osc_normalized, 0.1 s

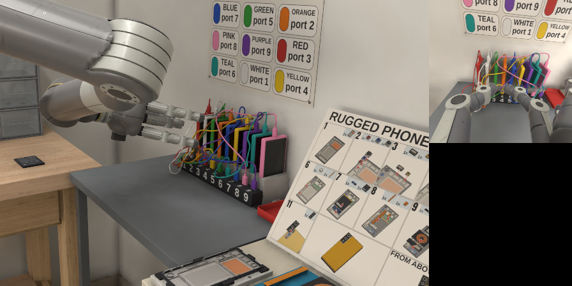R 651 -79 175, 91 -34 -25, -34 -94 4, 13, tips 0 -19 176, 30 124 157, 0 17 178, -30 124 157. Base. Camera -263 -810 473, 80 53 -29, 56 -83 4

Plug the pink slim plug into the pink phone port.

[-0.020, -0.014, -0.013, -0.004, -0.018, 0.003, 0.83, 0.000, 0.000, 0.000, 0.000, 0.000, 0.000, 0.000, 0.000, 0.000, 0.000, 0.000, 0.000, 0.000, 0.000, 0.000]
